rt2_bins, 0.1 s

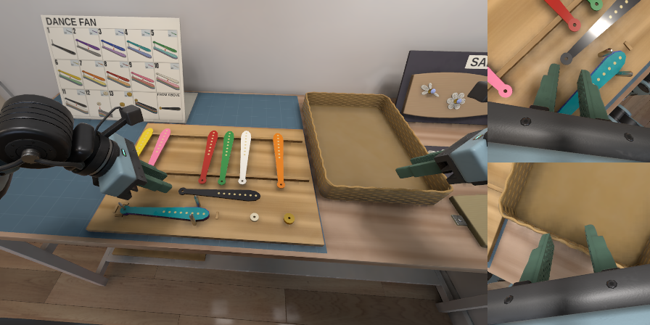R 489 -310 121, 42 29 -86, 56 -83 -1, 39. L 455 190 80, 28 -42 -87, -83 -56 1, 24. Base. Camera 215 4 432, 65 4 -76, 6 -100 0

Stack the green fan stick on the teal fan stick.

0 128 128 128 128 128 128 163 132 121 128 129 129 143 200 128 128 128
